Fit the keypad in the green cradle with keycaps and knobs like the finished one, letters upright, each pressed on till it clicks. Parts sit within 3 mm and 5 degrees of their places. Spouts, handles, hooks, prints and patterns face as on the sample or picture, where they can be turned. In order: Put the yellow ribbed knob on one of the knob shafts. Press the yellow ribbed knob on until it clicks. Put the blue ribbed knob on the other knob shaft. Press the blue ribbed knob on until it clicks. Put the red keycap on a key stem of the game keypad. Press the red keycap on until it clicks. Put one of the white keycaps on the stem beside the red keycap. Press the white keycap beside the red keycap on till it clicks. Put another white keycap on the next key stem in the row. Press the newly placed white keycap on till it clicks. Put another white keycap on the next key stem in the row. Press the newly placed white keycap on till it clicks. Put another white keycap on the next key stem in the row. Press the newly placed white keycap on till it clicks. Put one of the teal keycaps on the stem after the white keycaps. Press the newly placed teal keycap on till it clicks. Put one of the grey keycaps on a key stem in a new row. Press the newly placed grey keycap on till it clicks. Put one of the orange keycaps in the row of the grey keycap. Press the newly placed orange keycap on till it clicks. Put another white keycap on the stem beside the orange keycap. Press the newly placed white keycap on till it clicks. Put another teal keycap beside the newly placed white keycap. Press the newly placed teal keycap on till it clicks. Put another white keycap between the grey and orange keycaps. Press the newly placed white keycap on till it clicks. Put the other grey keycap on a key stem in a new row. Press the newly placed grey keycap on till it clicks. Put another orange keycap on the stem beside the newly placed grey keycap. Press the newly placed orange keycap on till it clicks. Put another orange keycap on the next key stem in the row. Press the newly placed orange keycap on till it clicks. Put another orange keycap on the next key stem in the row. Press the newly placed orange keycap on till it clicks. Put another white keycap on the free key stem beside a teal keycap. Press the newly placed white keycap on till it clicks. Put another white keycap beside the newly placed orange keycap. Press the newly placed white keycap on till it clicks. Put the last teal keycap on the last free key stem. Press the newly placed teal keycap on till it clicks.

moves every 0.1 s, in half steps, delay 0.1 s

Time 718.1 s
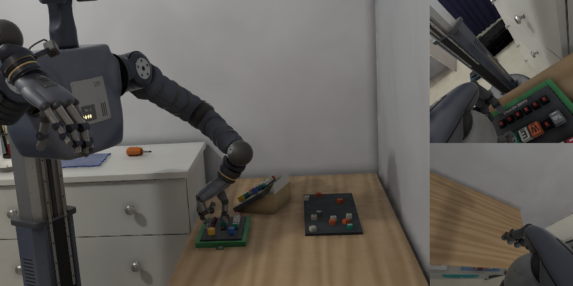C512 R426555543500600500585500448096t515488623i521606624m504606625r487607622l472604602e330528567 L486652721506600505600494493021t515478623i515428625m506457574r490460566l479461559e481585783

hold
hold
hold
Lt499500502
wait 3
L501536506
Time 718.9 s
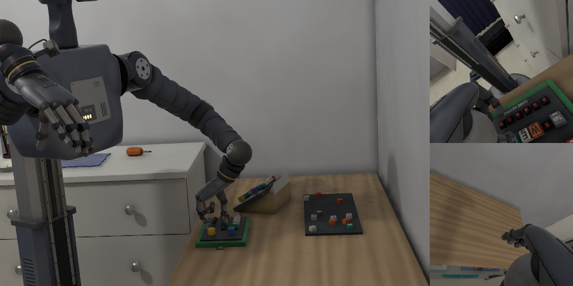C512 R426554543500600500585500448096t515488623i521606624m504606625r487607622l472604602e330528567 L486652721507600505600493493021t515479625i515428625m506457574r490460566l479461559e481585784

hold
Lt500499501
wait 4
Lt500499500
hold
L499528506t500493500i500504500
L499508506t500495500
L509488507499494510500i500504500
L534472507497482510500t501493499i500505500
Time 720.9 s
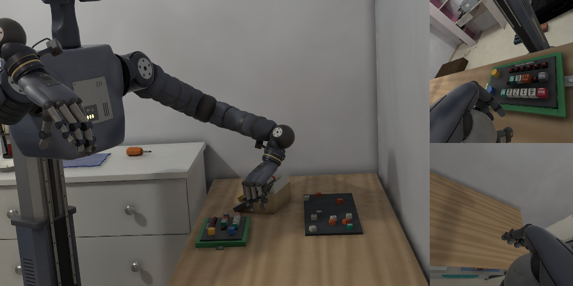C512 R427554544500600500585500448096t515488623i521606624m504606625r487607622l472604602e330528567 L524647725505600494579500561008t515470624i515437625m506457573r490460565l479461558e483581785

L606502507493442491500t500501500r500500501
L606502507495442490500
L606502507495442488500
L606500507495442488500
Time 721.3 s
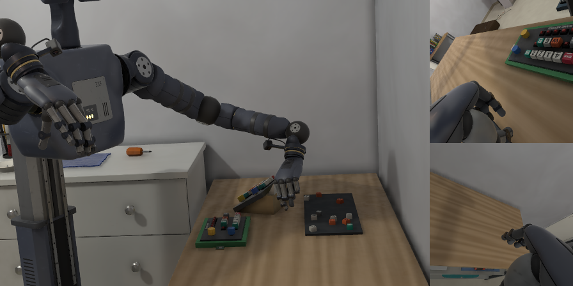C512 R427554544500600500585500448096t515488623i521606624m504606625r487607622l472604602e330528567 L548647726514599493545500589009t515470624i515436625m506457574r490460566l478461559e486583780

L602502507497444488500
L598510504499446488500
L584520503501454490500
L552532500501472492500
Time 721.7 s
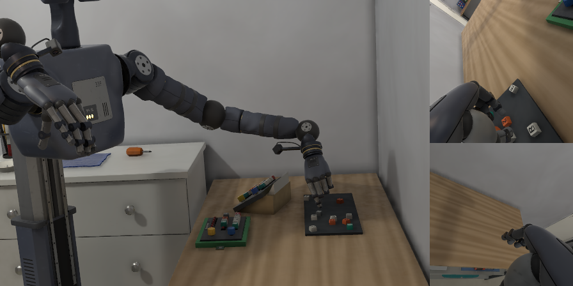C512 R427554544500600500585500448096t515488623i521606624m504606625r487607622l472604602e330528567 L570648728523597498505500600009t515471624i515436625m506457574r490460566l478461559e490586773

L520534500501488494500
L504520498
L500506500502500498500
hold
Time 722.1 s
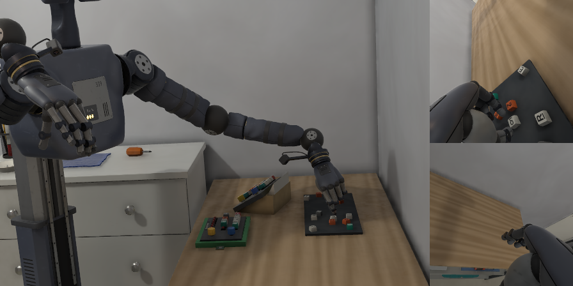C512 R427554544500600500585500448096t515488623i521606624m504606625r487607622l472604602e330528567 L575653728526597501496500600009t515471624i515436625m506457574r490460566l478461559e491588770

L500500498
L500504498
L498514500
L498520502
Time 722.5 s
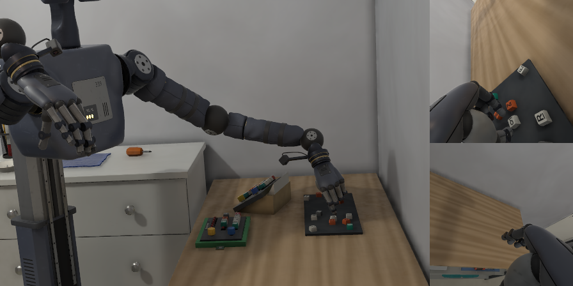C512 R427554544500600500585500448096t515488623i521606624m504606625r487607622l472604602e330528567 L575654728526597501496500600009t515471624i515436625m506457574r490460566l478461559e491588769

L500522502
L500518500
hold
hold
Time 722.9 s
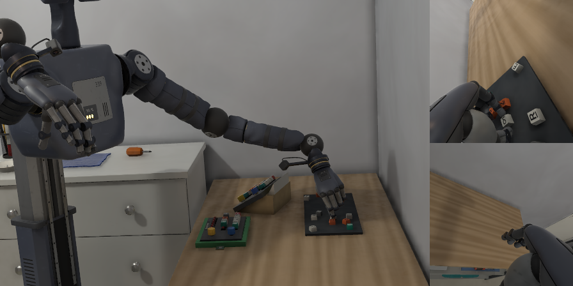C512 R427554544500600500585500448096t515488623i521606624m504606625r487607622l472604602e330528567 L574658728526597501496500600009t515471624i515436625m506457574r490460566l478461559e491589767

L500500500
hold
Lt500496500i500503500
hold
Lt500496500i500504500
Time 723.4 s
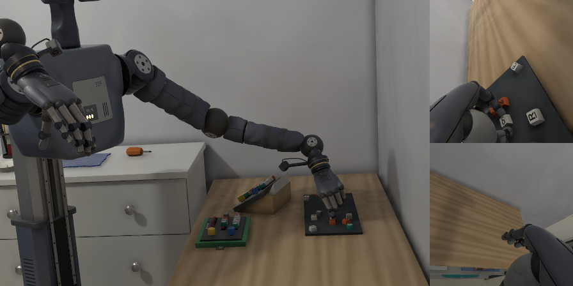C512 R427554544500600500585500448096t515488623i521606624m504606625r487607622l472604602e330528567 L574658728526597501496500600007t515469624i515437625m506457574r490460566l478461559e491589767

Lt500496500i500504500
Lt500498499i500502499
Lt500498499m500500498r500500498l501500498
L500492500t500495499i500504499m500500497r500500497
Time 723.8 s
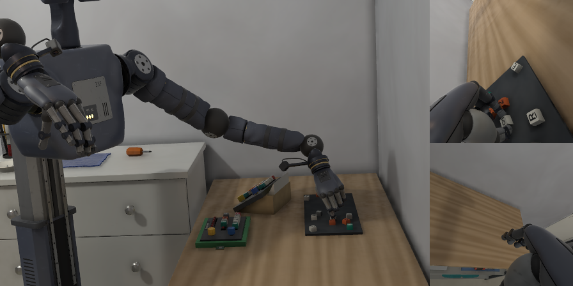C512 R427554544500600500585500448096t515488623i521606624m504606625r487607622l472604602e330528567 L574658728526597501496500600005t515467624i515438625m506457574r490460565l479461559e491589767

L500472500m500500497l500500498
L490454501500506500500m500500497r500499498l500499498
L465446505500522500500
L435454509500538502500e479472554
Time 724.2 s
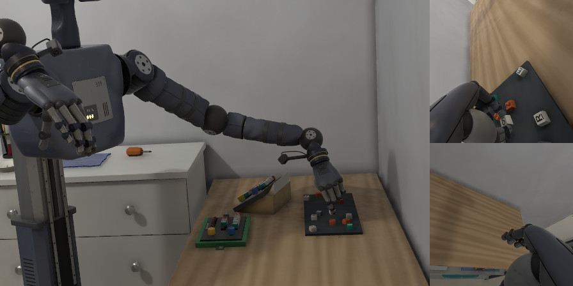C512 R427554544500600500585500448096t515488623i521606624m504606625r487607622l472604602e330528567 L571650728526596500503499600004t515466624i515439626m506456570r490459562l479460556e489586773

L411476511500552502500e473474554
L397494511498562502500e470480548
L393500511498568500500
L393502513500568500500
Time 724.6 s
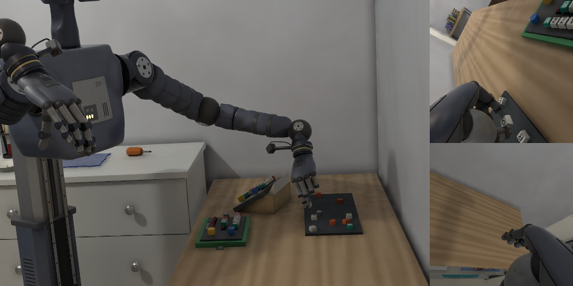C512 R427554544500600500585500448096t515488623i521606624m504606625r487607622l472604602e330528567 L550647730524596488545499589004t515466624i515439626m506456570r490459562l479460556e483581784

L393502513500568502500
L393500511500568502500
L393500511500566502500
L393500511500566502500
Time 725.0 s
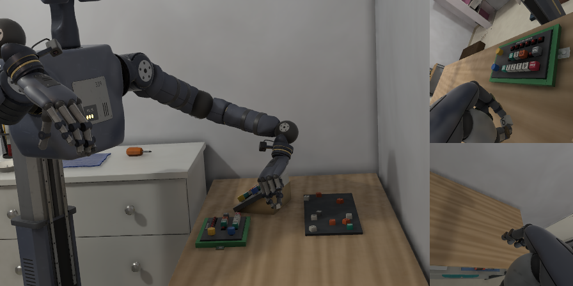C512 R427554544500600500585500448096t515488623i521606624m504606625r487607622l472604602e330528567 L527647732516596479582499557004t515466624i515439626m506456570r490459562l479460556e478576792

L393502511500568502500
L393502511500568502500
L395502509500566502500
L407506508500558502500
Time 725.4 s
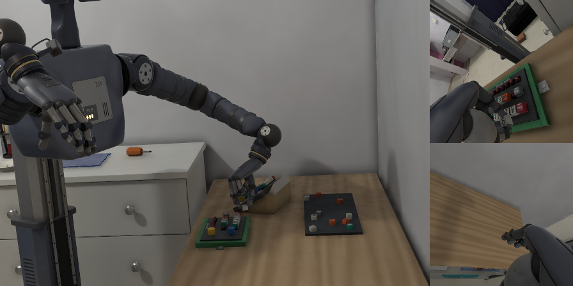C512 R427554544500600500585500448096t515488623i521606624m504606625r487607622l472604602e330528567 L503647735504597474599499510004t515466624i515439626m506456570r490459562l479460556e476570796

L439518505500538502500
L470526503500520502500
L490516501
hold
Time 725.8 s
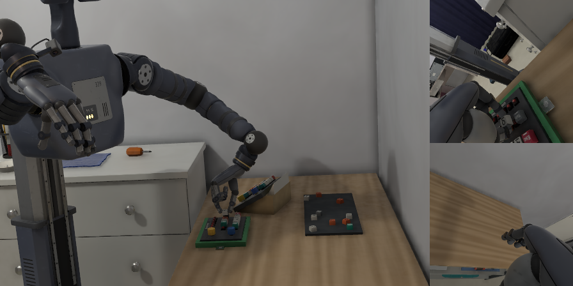C512 R427554544500600500585500448096t515488623i521606624m504606625r487607622l472604602e330528567 L494651735498596474600500491004t515466624i515439626m506456570r490459562l479460556e475571796

hold
L500500500
L500502500
L502508500500504500500
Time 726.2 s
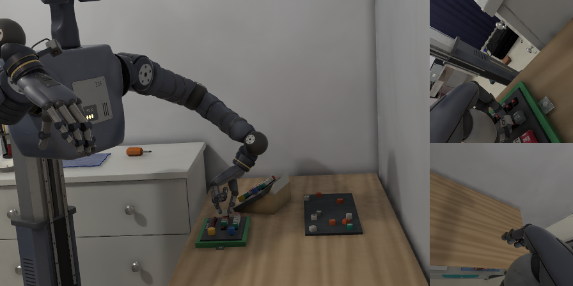C512 R427554544500600500585500448096t515488623i521606624m504606625r487607622l472604602e330528567 L494651735498597474600500491004t515466624i515439626m506456570r490459562l479460556e475571796

L502512500500506500500
L502514500
L500512502
L500510500
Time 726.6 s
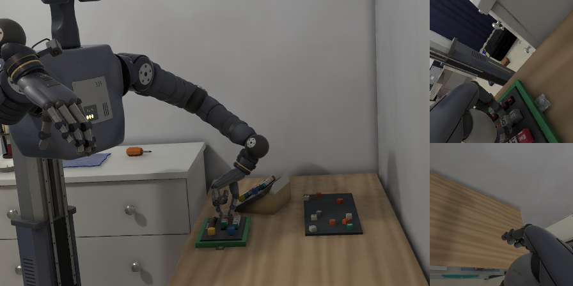C512 R427554544500600500585500448096t515488623i521606624m504606625r487607622l472604602e330528567 L495653736497596474599500488004t515466624i515439626m506456570r490459562l479460556e475573795

L500508500
L500504500
hold
hold
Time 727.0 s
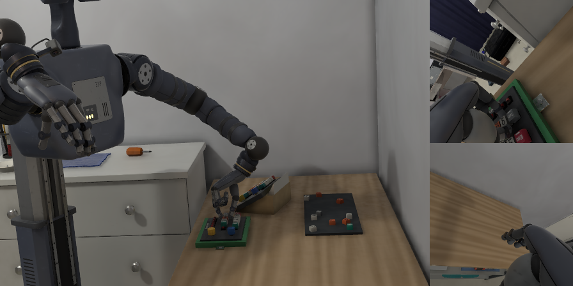C512 R427554544500600500585500448096t515488623i521606624m504606625r487607622l472604602e330528567 L495654736497596474599500488004t515466624i515438626m506456570r490459562l479460556e475574795

L500502500502500500500t501498499i501503499
Lt500499500i500501500
Lt500501500i500499500
L500500500t500503500i499497500
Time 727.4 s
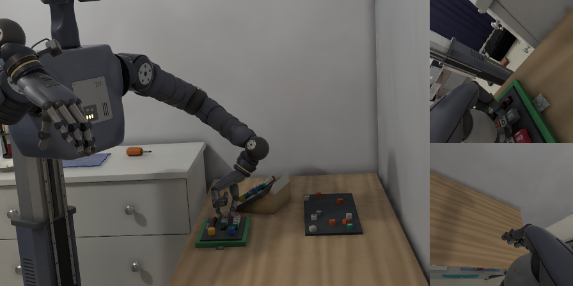C512 R427554544500600500585500448096t515488623i521606624m504606625r487607622l472604602e330528567 L495654736497597475599500488005t515467624i515438626m506456570r490459562l479460556e475575794

Lt500504500i499496500
L500498500t500507500i500494500m500500501r500500501l500500501
L498488500t500509500i500492500m500500502r500500502l500500502
L498480500502500498500t500509500i500494500m500500502l500501502
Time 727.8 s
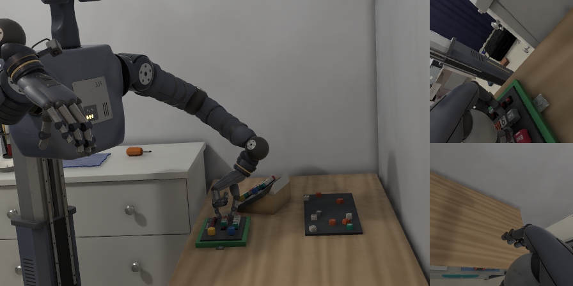C512 R427554544500600500585500448096t515488623i521606624m504606625r487607622l472604602e330528567 L495653736497597475599500488014t515472624i515431626m507457571r490459563l479460557e475574795

L492478497510500497500t500508500m500500502r500500502l500501502
L484482497518500498500m500500502
L476490496526500496500t501500500m500500502r500501501
L472496494532500497500t500499500r500501501
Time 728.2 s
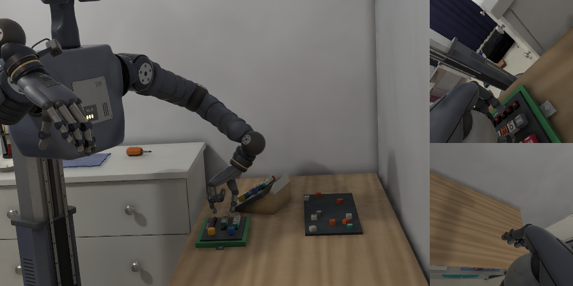C512 R427554544500600500585500448096t515488623i521606624m504606625r487607622l472604602e330528567 L492650736499599487599499488023t515480624i515428626m507457573r490459565l478461559e476573795

L474502494530500497500m500500501
L480506494524500496500t500499500
L488514497l501500501
L494520501504498498500
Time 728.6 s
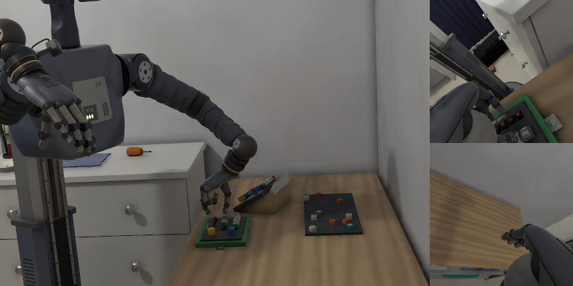C512 R427554544500600500585500448096t515488623i521606624m504606625r487607622l472604602e330528567 L487651735502600505599498488021t515478624i515428626m507457574r490460566l479461559e477578791

L498520504
L498522504500500502500
L498530506
L498534506
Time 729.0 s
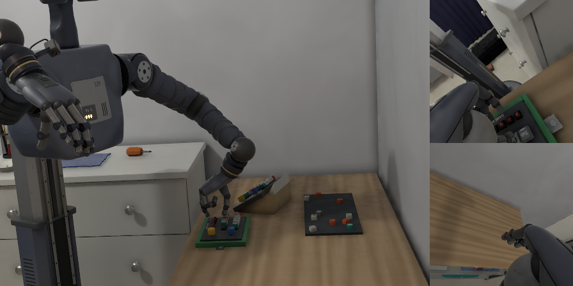C512 R427554543500600500585500448096t515488623i521606624m504606625r487607622l472604602e330528567 L487652735504600505599497488021t515478624i515428626m507457574r490460566l479461560e477579791

L497534508
L497534508t500500502
hold
hold
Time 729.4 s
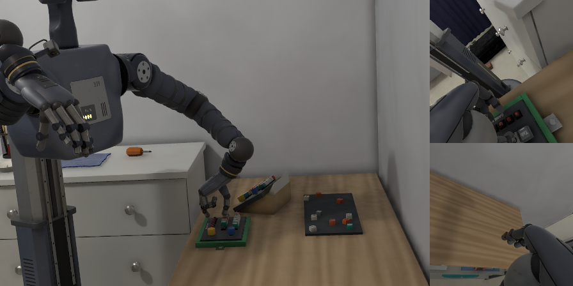C512 R426555543500600500585500448096t515488623i521606624m504606625r487607622l472604602e330528567 L487652735506600505599494488021t515478623i515428626m507457574r490460566l479461560e476578792

L498512506t500498501i500506500
L503492506499498510500
L530476505497488510500t500495500i500506500
L558464499494474505500t500494500
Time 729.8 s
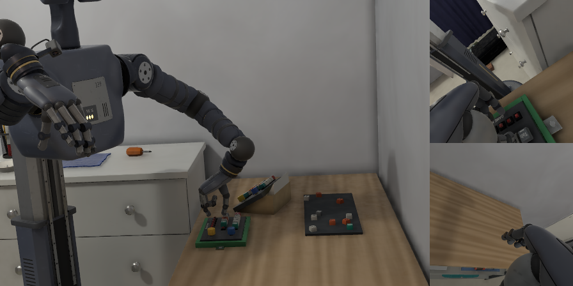C512 R428554544500600500585500448096t515488623i521606624m504606625r487607622l472604602e330528567 L490650736503600504600497492017t515477625i515433626m507457574r490460566l479461560e477577792

L583474495490462503500t500495500
L601490494488456501500t500496499i500504499m500500499r500500499l500500499
L609500497488454499500t500499500i500500499m500500501r499500500l499500500
L611502497488452497500i500499500l499500500
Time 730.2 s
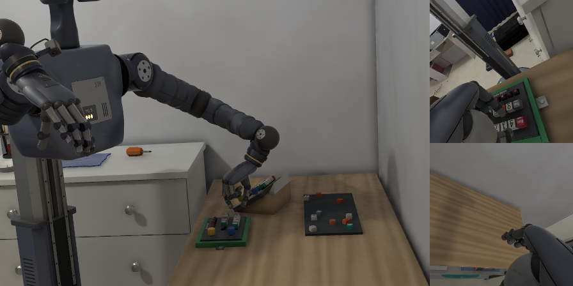C512 R427554544500600500585500448096t515488623i521606624m504606625r487607622l472604602e330528567 L510647734502600497597499523010t515471624i515437625m507457574r490460566l479461559e480578789

L610502499488452495500l500500501
L608500503489452493500l501500500
L608500509491452491500
L607500515491452491500
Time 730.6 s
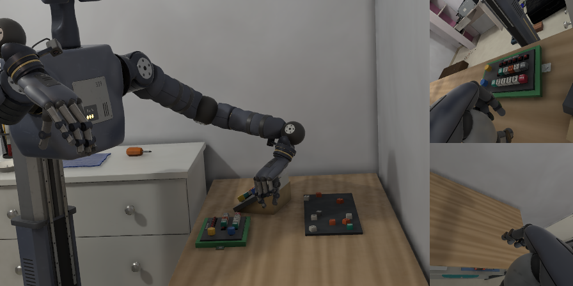C512 R427554544500600500585500448096t515488623i521606624m504606625r487607622l472604602e330528567 L534647734508599489582500557012t515472625i515434626m507457575r490460566l479461560e484582782

L606502523491452491500
L606504529493452489500
L600508530493452489500
L590514528495456490500
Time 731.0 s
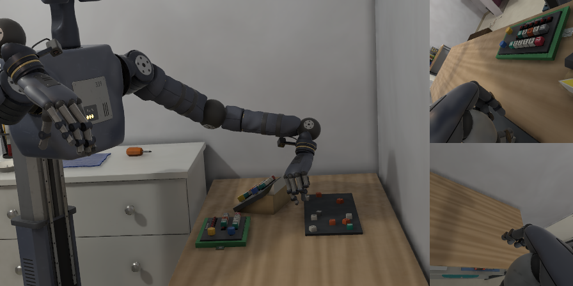C512 R428554544500600500585500448096t515488623i521606624m504606625r487607622l472604602e330528567 L554647739516598487561501580012t515472625i515435626m507457575r490460566l479461560e489584776

L561528519499472492500
L531536509501486494500
L512526503
hold
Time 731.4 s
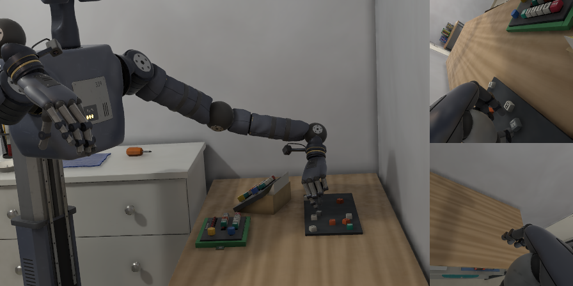C512 R428554544500600500585500448096t515488623i521606624m504606625r487607622l472604602e330528567 L566653742522597488545501589012t515472625i515435626m507457575r490460566l479461560e495584767

L500502502
hold
hold
L500510500
L500520502
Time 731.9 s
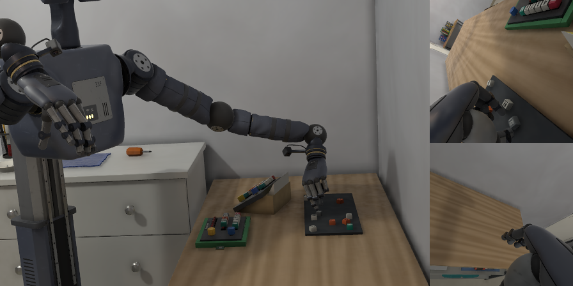C512 R427554544500600500585500448096t515488623i521606624m504606625r487607622l472604602e330528567 L566654742523597488545500589012t515472625i515435626m507457575r490460566l479461560e495585766

L500524502
L500520500
L500512498
hold
